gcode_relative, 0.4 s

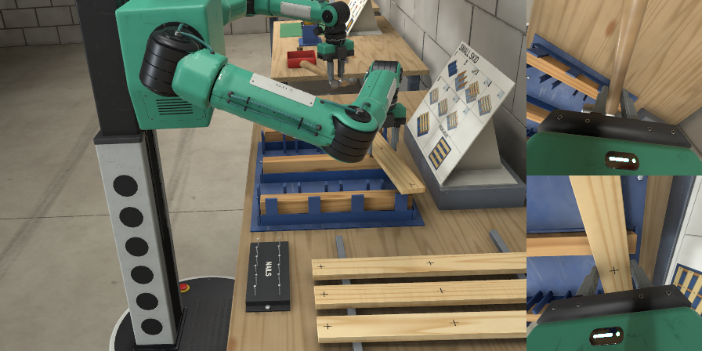R 570 35 105, -1 -1 -100, 99 14 -1, 58. L 477 401 196, 0 0 -100, 91 41 1, 24. Base. Camera 320 -1393 749, -5 89 -45, 100 3 -6

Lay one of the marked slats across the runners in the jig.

T1 G91 G1 X8.6 Y31.9 Z0.0 A0.0 B-0.1 C-6.4 S47.5
T2 G91 G1 X0.0 Y0.0 Z0.0 A0.0 B0.0 C0.0 S0.0
